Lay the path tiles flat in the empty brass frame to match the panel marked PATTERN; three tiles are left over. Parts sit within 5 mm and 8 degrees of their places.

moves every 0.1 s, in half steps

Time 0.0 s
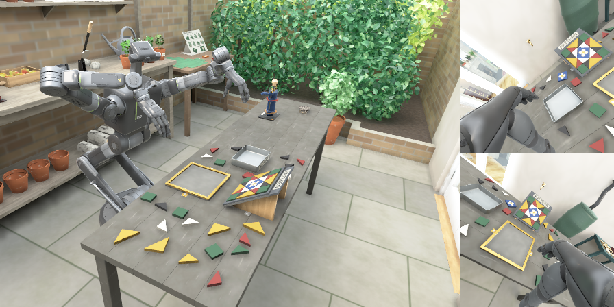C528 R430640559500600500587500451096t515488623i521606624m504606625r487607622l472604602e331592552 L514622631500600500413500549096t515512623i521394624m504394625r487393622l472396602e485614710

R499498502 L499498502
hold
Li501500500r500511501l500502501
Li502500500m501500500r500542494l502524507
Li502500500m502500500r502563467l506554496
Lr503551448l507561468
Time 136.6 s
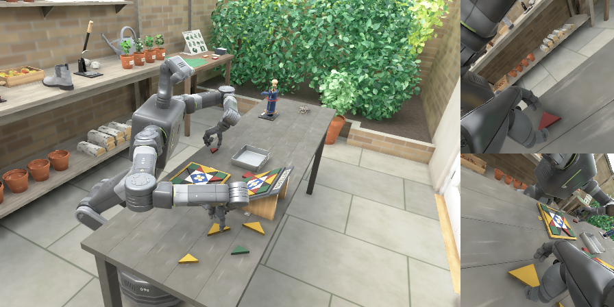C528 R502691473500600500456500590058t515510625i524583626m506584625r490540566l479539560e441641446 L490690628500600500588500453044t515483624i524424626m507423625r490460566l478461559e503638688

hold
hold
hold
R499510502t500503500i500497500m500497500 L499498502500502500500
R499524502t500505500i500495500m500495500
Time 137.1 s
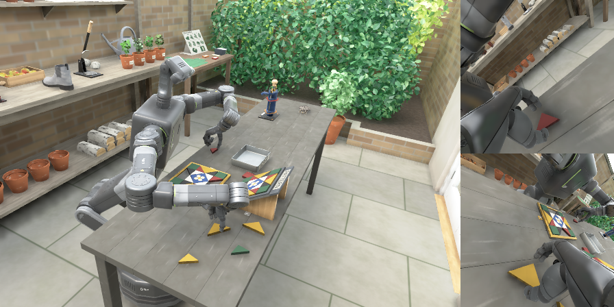C528 R502691473500600500456500590058t515510625i524583626m506583625r490540566l479539560e442641446 L490691629500600500588500452044t515483624i524424626m507423625r490460566l478461559e503637689

R499530502
R499524502t500504500i500495500m500495500
R498514503t500504500i500495500m500495500
R498506503t500504500i500494500m500495500
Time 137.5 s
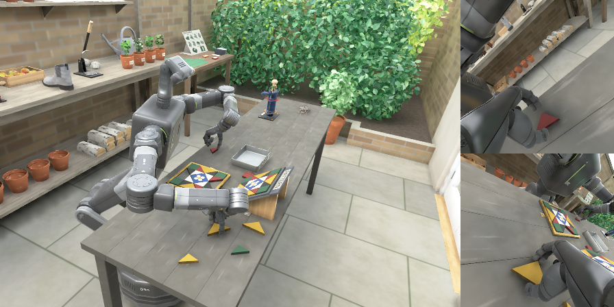C528 R503696473500600500456500590046t515516625i524576626m506576625r490540566l479539560e442642446 L490691629500600500588500452044t515483624i524424626m507423625r490460566l478461559e503638688

Rt500504500i500494500m500495500
Rt500504500i500494500m500495500
Rt500505500i500494500m500495500
Rt500502500i500498500m501500500
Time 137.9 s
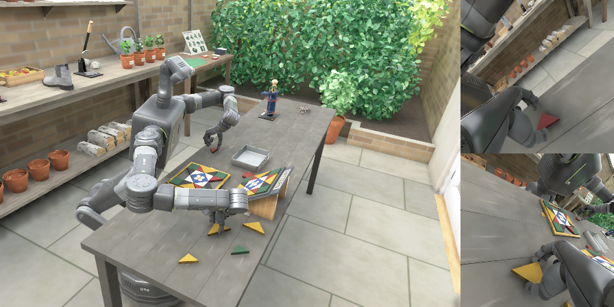C528 R502697473500600500456500590038t515517625i524571626m506571625r490540566l479539560e442642446 L490691629500600500588500452044t515483624i524424626m507423625r490460566l478461559e503637688

Rt500507499i499497499m500498499r500500499l500500499
Rt501513497i499494498m500496498r500500497l501500497
R497490501t501516497i499492498m500494498
R498478503500498500500m500494498r500500497
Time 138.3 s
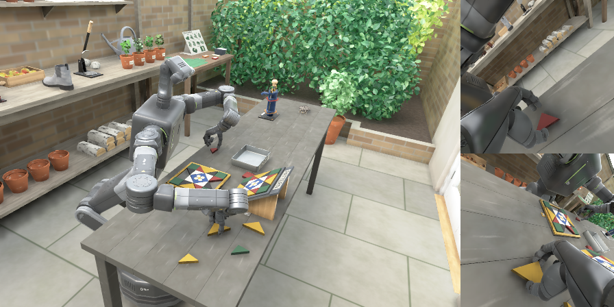C528 R502696473500600500456500590036t515519624i524571625m506571625r490540563l479539557e442642446 L491691629500600500588500452044t515483624i524424626m507423625r490460566l478461559e503638688

R496462519500494500500t501515497i499491498m500493498r500500497l501500498
R495452543500488500500l500500498
R492438582500478500500r500500497l500500498
R491430615500470500500r500500497l500500498e540476508
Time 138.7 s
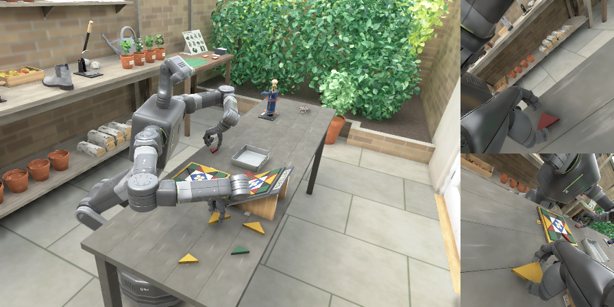C528 R501687483500600500447500585036t515519624i525570625m506571625r490540560l479539555e443641446 L490691629500600500588500452044t515483624i524424626m507423625r490460566l478461559e503638688

R489438639500464500500
R489456643500462500500r500501498l500501498
R487480642500462500500
R487492642500462500500e593486535
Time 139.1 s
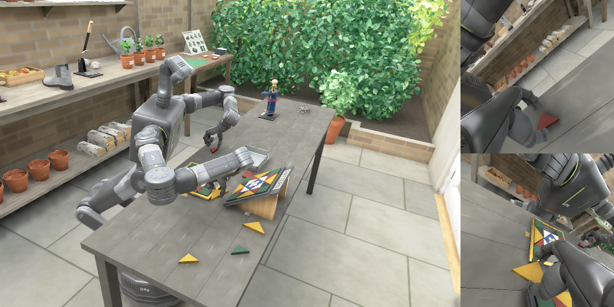C528 R499680510500600499428501569036t515520624i525570625m506571625r491541558l479540553e456637450 L491691629500600500588500452044t515483624i524424626m507423625r490460566l478461559e503637688

R487498642503462502500r499501499l500501499e604480550
R488502637504462505500
R489522629507466507500
R490548612508470510500i498491498r500501499l500501499
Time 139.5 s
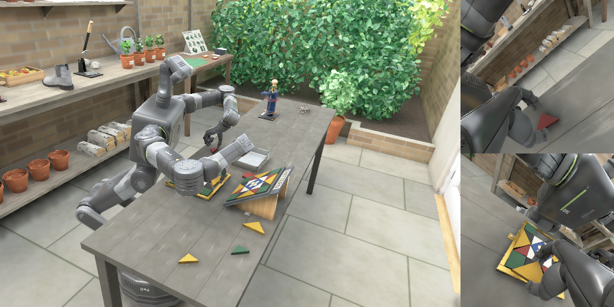C528 R497682535496600501414496550036t515520624i525570625m506571625r490541557l478541552e476634461 L490691629500600500588500452044t515483624i524424626m507423625r490460566l478461559e503637688

R493550580508478510500e568526552
R496534551508486510500
R497514525505494506500
hold
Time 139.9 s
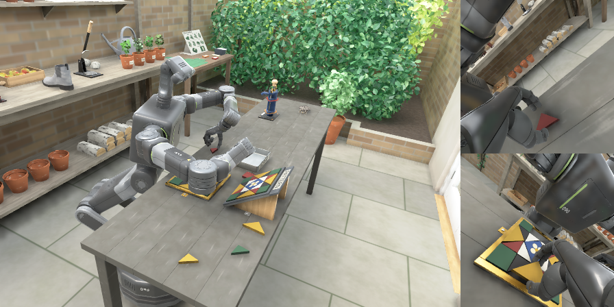C528 R496689544490599504410489542036t515520624i524570625m506571625r490542556l478542551e486638469 L491691629500600500588500452044t515483624i524424626m507423625r490460566l478461559e503638688

hold
hold
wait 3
R498498499
R499498497
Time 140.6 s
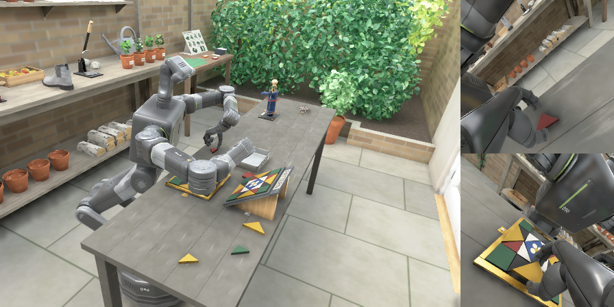C528 R496689544490599504410489542036t515520624i524570625m506571625r490542556l478542551e486639470 L490691629500600500588500452044t515483624i524424626m507423625r490460566l478461559e503638688

hold
hold
hold
R496504499502498501500 L498512499t500498500i500503500m500503500
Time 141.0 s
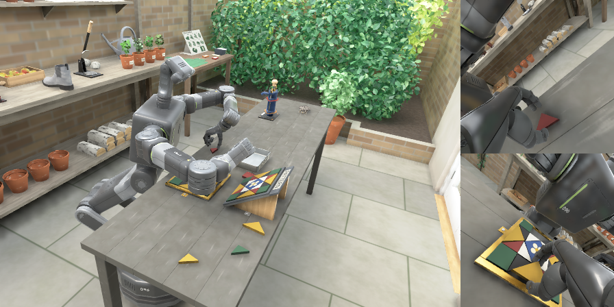C528 R496689544490599505410489542036t515520624i524570625m506571625r490542556l478542551e486639469 L490691629500600500588500452044t515483624i524424626m507423625r490460566l478461559e503638688

R496510499502496504500 L497524498t500495500i500506500m500505500
R496514499 L497530498m500505500
R500512500 L497524501t500496500i500506500m500505500
R497508501 L497516501500498500500t500497500i500506500m500505500
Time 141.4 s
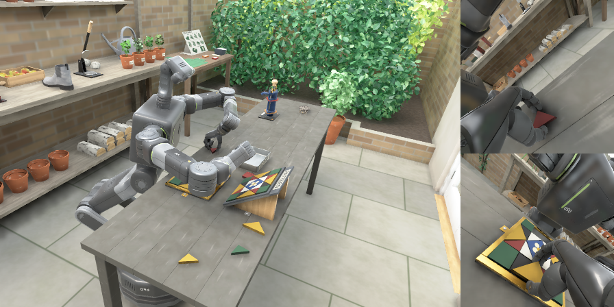C528 R496691544488599505410487541036t515520624i524570625m506571625r490542556l478542551e487641470 L490696629500600500588500452032t515478624i524431626m507430625r490460566l478461559e504640688

R497504501 L497508501t500497500i500506500m500505500
Rt502515497r500501500 Lt500496500i500506500m500505500
Lt500496500i500506500m500505500
Lt500496500i500507499m500505500
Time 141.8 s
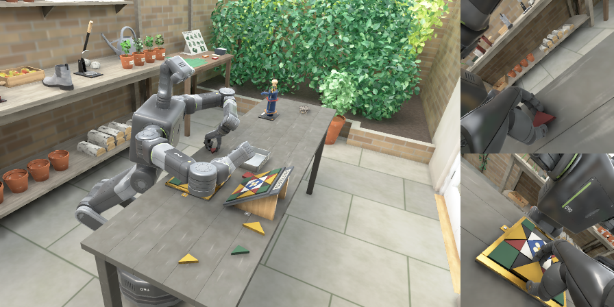C528 R496692544488599505410487541036t516519624i524570625m506571625r490543556l478542551e487641470 L490696629500600500588501453025t515475624i524436626m507435626r490460566l478461559e503641688

Lt500498500i499504499m500501500
Lt500492498i499505498m500503498r500500499l501500499
Lt501487497i498507498m499505498r500500497l501500497
Lt501485496m499506497
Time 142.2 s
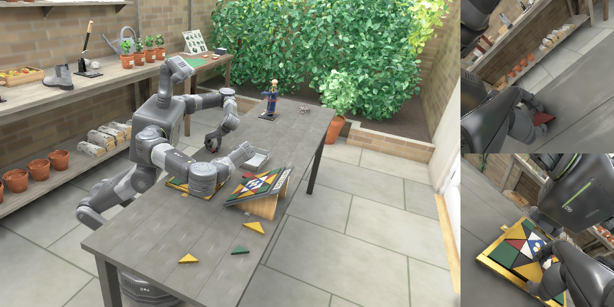C528 R496692544488599505410487541036t516519624i524570625m506571625r490543556l478542551e487641470 L490697629500600500588500453022t515474624i524437626m506436625r490460564l479461557e503641688

R500500500t501508499i499495499m500496499 L500494500t501485496i499509497m500507497r500500497
R500502500t499500500i500499500m500499500 L500484500r500500497l500500498
Rt500499500i500501500m500501500 L501470498500494500500m500507498l501500498
Rt500498500i500501500m500502500 L506460495500480500500i498508498r500500497l501499498
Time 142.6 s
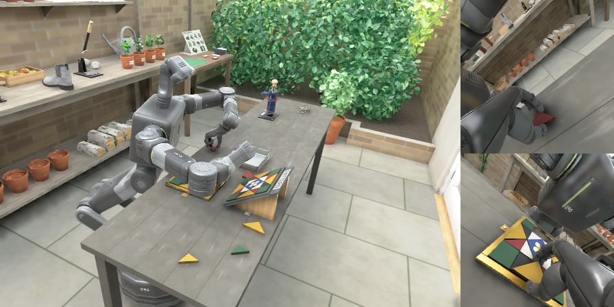C528 R496692544489599505410487541038t516519624i525572626m506573625r490543556l478542551e487641470 L491693629500600500589500455021t515474624i525438625m506436625r490460561l479460555e503640688

R500498500t500497500i500502500m500502500 L516450487500454500500t502485496r500500497l500499498e486474517
R500492500t500496500i500502500m500502500 L528444478500422500500e474470531
R497480493499506497500t499490500i499511500m500509500r500499502l501498502 L537450472500398500500r500499498l500500498e465478539
R493466478496518492500m500510500r500498506l500499503 L542470468500388500500e462490541
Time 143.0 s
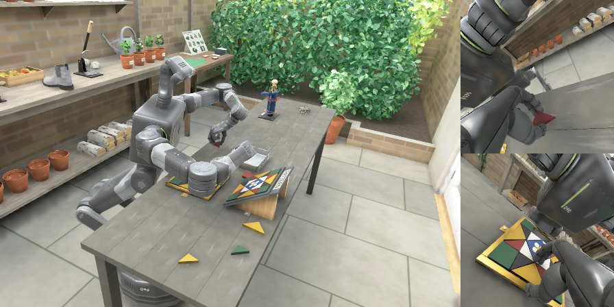C528 R496690543490599505410488543052t516512624i524579626m506579625r490542557l478541552e487640469 L496684625500600500600500505021t515473624i524437626m506436625r490460558l479460552e499635693

R491466450492544490500t499495500m500507500r500499505l501498505 L542490468500388500500e459500545
R490478416491572489500r500499503l500499504e377482410 L539498469501388498500r499499499l500499499e456502542
R491494387491596489500r500500502e335494401 L540494467499386497500e453504543
R493496376491604492500r500500502l500500502e317502412 L540484467499386497500e451496539
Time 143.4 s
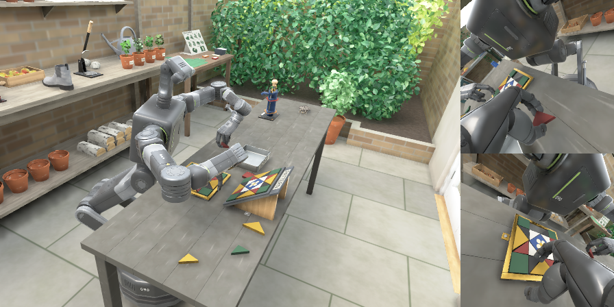C528 R495687527499600502440498580059t515509624i524584626m506583625r490541562l478540557e467637455 L505683619500600501570500571021t515473624i524437626m506436625r490459557l478459551e491635700

R499500378493606495500r500500502e322514438 L539478469498392499500r500499499e457492534
R508498379497606501500r500500502l500500502 L535476473498404499500e464484524
R517500380500606500500r500500502 L529480479498424499500
R526498382500606500500 L519484486498446499500
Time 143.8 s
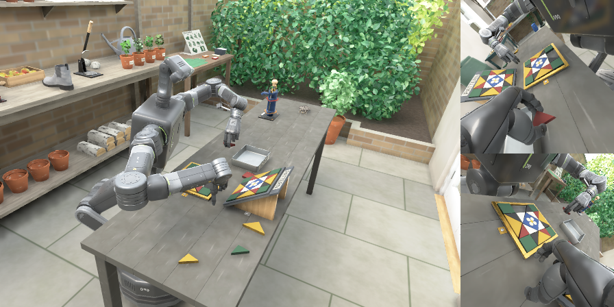C528 R498687504500600501506499600059t515509624i524584626m506583625r490541565l478540559e435639445 L511679614500600500519500598021t515473624i524437626m506436625r490458556l478459551e484633705

R540500386498606499500r500499501l501500501 L510492492500468500500
R557498393497604501500r500499501 L504494498500486500500
R574496410497604501500
R592498427500604500500
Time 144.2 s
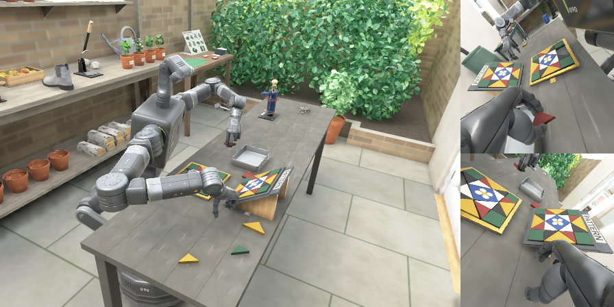C528 R509687485499600500568500573059t515509624i524584626m506583625r490540566l479540559e421642445 L512678613500600500509500600021t515473624i524437626m506436625r490458556l478459551e483632706

R602500451498600499500
R600508475498590499500
R585514493498572499500
R561518503499550497500
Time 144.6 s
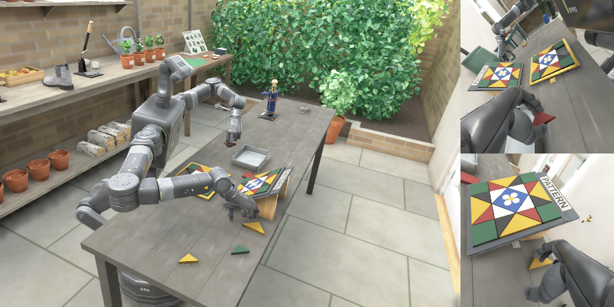C528 R526689479499600501597501526059t515509624i524584626m506583625r490540566l479540559e429641445 L512678613500600500509500600021t515473624i524437626m506436625r490458556l478459551e483632706

R534514507498528499500
R513506506498512499500 L497498501
R502500504
hold
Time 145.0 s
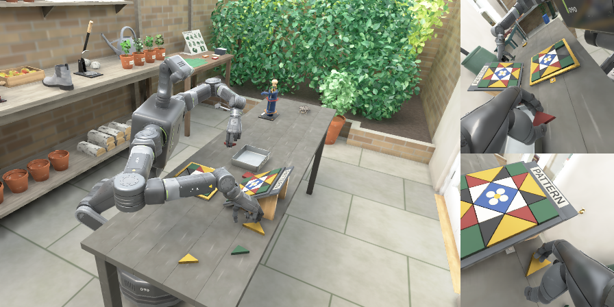C528 R529691480500600500598500517059t515509624i524584626m506583625r490540566l479540559e433641445 L512678613500600500510500600021t515473624i524437626m506436625r490458556l478459551e483632706

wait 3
R498498503
hold
R498498503
hold
hold
R505482489499500497500
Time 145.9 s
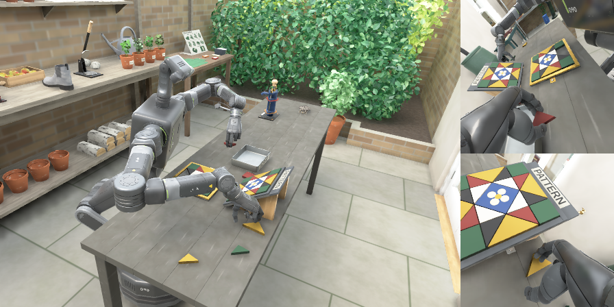C528 R529691480500600500598500518059t515509624i524584626m506583625r490540566l479540559e433641445 L512679613500600500510500600021t515473624i524437626m506436625r490458556l478459551e483632706

R515470474500500493500
R539472451502500487500
R559486439503500482500
R581496449505500479500
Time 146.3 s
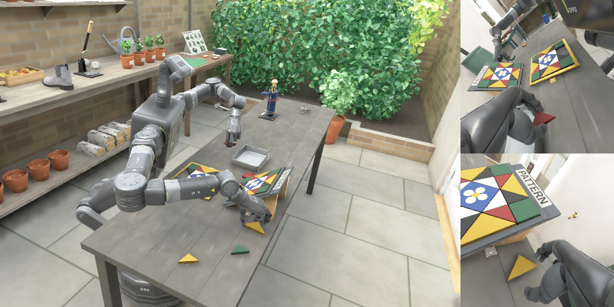C528 R538687471508600502598491518059t515509624i524584626m506583625r490540566l479540559e434641445 L512678613500600500510500600021t515473624i524437626m506436625r490458556l478459551e483632706

R593498474503502478500
R590502507502500480500e565496508
R578504525501500481500
R554508530500500486500
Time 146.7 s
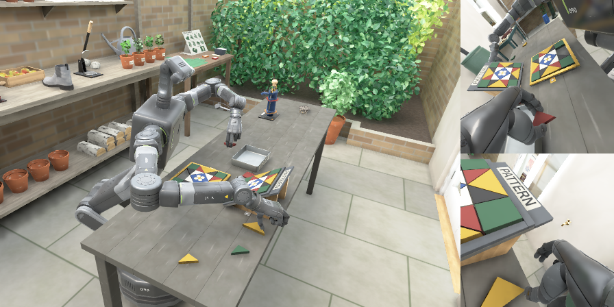C528 R555688472521598504596479517059t515509624i524584626m506583625r490540566l479540559e445640447 L512679613500600500510500600021t515473624i524437626m506436625r490458556l478459551e483633706

R533514523502502490500
R513526514
R504532505499500497500
R499526502
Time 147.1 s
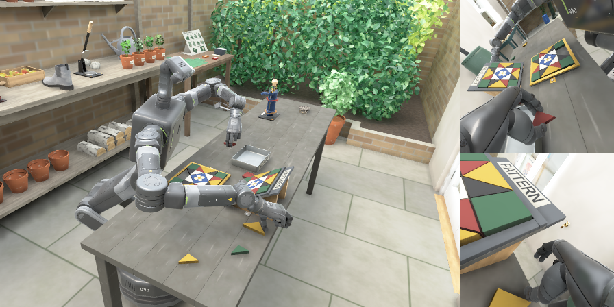C528 R558693474524597504596476517059t515509624i524584626m506583625r490540566l479540559e449642448 L512678613500600500510500600021t515473624i524437626m506436625r490458556l478459551e483633706

R496518499
R477506491
R455500484
R443498480
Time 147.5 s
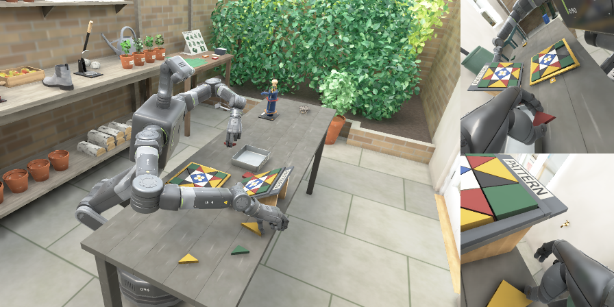C528 R553694472524597504596476517058t515511624i524584626m506583625r490540566l479540559e445642447 L512679613500600500510500600021t515473624i524437626m506436625r490458556l478459551e483633706

R443498485t500499500
R445498491
R446498497
R447498502
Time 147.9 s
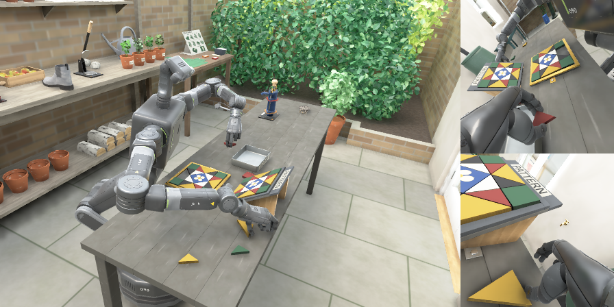C528 R543694470524597504595476517058t515511624i524584626m506583625r490540566l479540559e435643445 L512679613500600500510500600021t515473624i524437626m506436625r490458556l478459551e483633706

R451498507
R468494507t500498500
R491490503
R502478501
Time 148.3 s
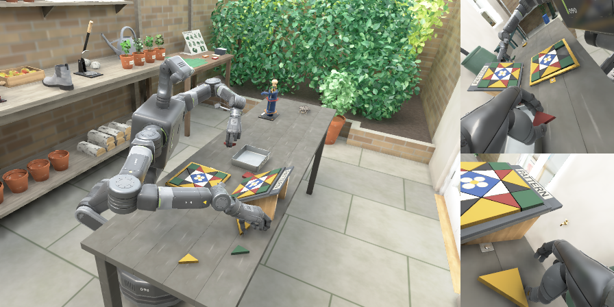C528 R538694471524597504596476517059t515509624i524584626m506583625r490540566l479540559e429643445 L512678613500600500510500600021t515473624i524437626m506436625r490458556l478459551e483633706

R502468504501500503500t501500500
R482468522499500516500t500501500
R463478543497500529500
R455494551493500534500
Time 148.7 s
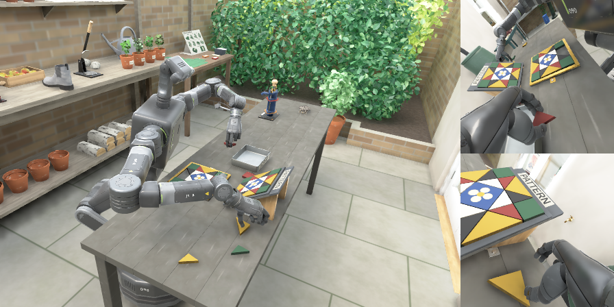C528 R534689475512599503598488517059t515510624i524584626m506583625r490540566l479540559e430642445 L512678613500600500510500600021t515473624i524437626m506436625r490458556l478459551e483633706

R460506548494500533500
R474508531495500521500
hold
hold
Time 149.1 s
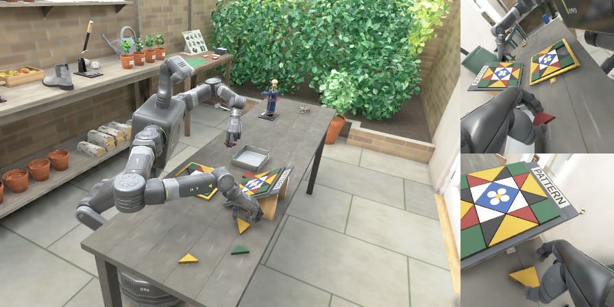C528 R529691480500600500599500517059t515510624i524584626m506583625r490540566l479540559e433641445 L512679613500600500510500600021t515473624i524437626m506436625r490458556l478459551e483633706

hold
R490512500500504500500t500503500i500498500m500497500 L553506500500466500500
R480524501500508500500t500505500i500496500m500495500 L608512499500434500500e517488485
R481532499t500505500m500495500 L635516498500418500500
